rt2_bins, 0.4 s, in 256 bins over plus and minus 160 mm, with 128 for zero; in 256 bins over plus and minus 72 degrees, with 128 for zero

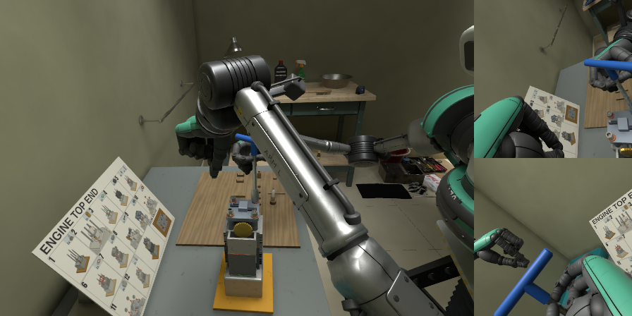R 514 8 358, -46 89 1, 89 46 0, 0, tips 18 38 105, 19 55 107, 7 43 66, -10 40 59, -21 40 53. L 558 147 411, 11 -11 -99, -69 71 -16, 0, tips 14 -40 124, 17 -50 125, 6 -43 71, -10 -40 63, -21 -39 57. Base. Camera 381 549 646, 28 -85 -44, -96 -29 -4

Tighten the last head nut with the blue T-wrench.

0 128 128 132 128 128 128 255 128 128 128 128 128 128 128 128 126 128 129 127 128 129 127 128 128 128 128 128 128 255 128 127 127 128 128 128 128 128 127 128 127 126 128 128 127 128 128 128
